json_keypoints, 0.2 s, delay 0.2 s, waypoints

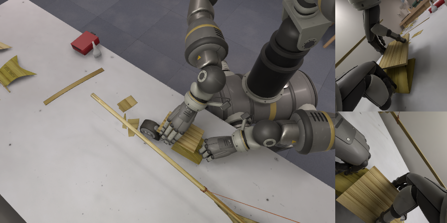R 500 280 821, 22 -17 -96, 63 78 1, 78, tips 12 -5 105, 17 85 106, 3 88 105, -10 89 102, -23 83 89. L 420 341 767, 33 -1 -94, -94 1 -33, 0, tips 18 -37 67, 14 -41 105, 5 -36 62, -8 -33 55, -18 -32 50. Camera 578 566 1466, -8 -48 -87, -99 14 1
{"right": {"points": [473.7, 300.4, 936.3, 468.9, 241.8, 820.8, 530.9, 317.8, 821.3], "thumb": [12.3, -4.5, 105.0], "index": [17.3, 84.8, 105.6], "middle": [3.3, 87.6, 105.2], "ring": [-10.1, 88.9, 102.3], "little": [-23.4, 82.6, 88.6]}, "left": {"points": [379.9, 342.3, 880.1, 410.3, 341.6, 763.6, 429.2, 341.3, 770.2], "thumb": [18.1, -37.2, 67.3], "index": [14.3, -40.7, 104.6], "middle": [5.2, -36.3, 62.2], "ring": [-8.4, -33.5, 55.3], "little": [-18.4, -32.2, 49.9]}}

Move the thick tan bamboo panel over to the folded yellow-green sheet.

{"right": {"points": [475.4, 300.8, 935.9, 469.2, 241.0, 820.5, 532.7, 319.0, 820.5], "thumb": [12.3, -9.5, 103.2], "index": [17.3, 88.2, 104.8], "middle": [3.3, 88.3, 105.3], "ring": [-10.1, 88.5, 102.3], "little": [-23.5, 87.1, 86.4]}, "left": {"points": [380.6, 343.4, 869.7, 409.0, 342.1, 752.7, 428.0, 341.6, 759.0], "thumb": [18.4, -37.5, 67.7], "index": [14.3, -43.6, 105.7], "middle": [5.1, -36.3, 62.1], "ring": [-8.4, -33.5, 55.2], "little": [-18.3, -32.2, 49.8]}}
